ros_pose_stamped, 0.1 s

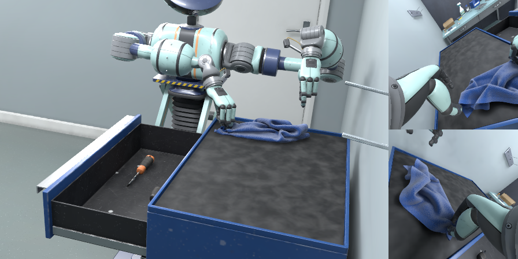R 496 271 180, 8 8 -99, 70 70 11, 0, tips 16 36 122, 16 56 122, 6 43 72, -10 40 64. L 427 501 289, 0 1 -100, -99 -17 0, 29, tips 15 -16 124, 15 -77 125, 7 -44 74, -10 -40 66. Camera 1979 574 779, -89 -25 -38, -29 96 6
right_pose: {position: {x: 0.4960, y: 0.2708, z: 0.1797}, orientation: {x: 0.383, y: 0.922, z: 0.052, w: 0.020}}
right_gripper: {position: 0.0000}
right_thumb: {thumb_x: 0.0159, thumb_y: 0.0363, thumb_z: 0.1216}
right_index: {index_x: 0.0165, index_y: 0.0560, index_z: 0.1224}
right_middle: {middle_x: 0.0064, middle_y: 0.0432, middle_z: 0.0715}
right_ring: {ring_x: -0.0099, ring_y: 0.0402, ring_z: 0.0637}
left_pose: {position: {x: 0.4269, y: 0.5009, z: 0.2891}, orientation: {x: -0.764, y: 0.645, z: 0.001, w: 0.003}}
left_gripper: {position: 0.0293}
left_thumb: {thumb_x: 0.0150, thumb_y: -0.0161, thumb_z: 0.1243}
left_index: {index_x: 0.0146, index_y: -0.0773, index_z: 0.1252}
left_middle: {middle_x: 0.0066, middle_y: -0.0435, middle_z: 0.0741}
left_ring: {ring_x: -0.0098, ring_y: -0.0401, ring_z: 0.0660}

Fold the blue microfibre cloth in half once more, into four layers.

right_pose: {position: {x: 0.4978, y: 0.2734, z: 0.1770}, orientation: {x: 0.383, y: 0.922, z: 0.050, w: 0.019}}
right_thumb: {thumb_x: 0.0169, thumb_y: 0.0463, thumb_z: 0.1186}
right_index: {index_x: 0.0185, index_y: 0.0460, index_z: 0.1194}
right_middle: {middle_x: 0.0065, middle_y: 0.0432, middle_z: 0.0685}
right_ring: {ring_x: -0.0099, ring_y: 0.0402, ring_z: 0.0607}
left_pose: {position: {x: 0.4270, y: 0.5009, z: 0.2890}, orientation: {x: -0.764, y: 0.645, z: 0.001, w: 0.003}}
left_gripper: {position: 0.0290}
left_thumb: {thumb_x: 0.0151, thumb_y: -0.0160, thumb_z: 0.1243}
left_index: {index_x: 0.0146, index_y: -0.0772, index_z: 0.1252}
left_middle: {middle_x: 0.0066, middle_y: -0.0436, middle_z: 0.0739}
left_ring: {ring_x: -0.0099, ring_y: -0.0399, ring_z: 0.0657}
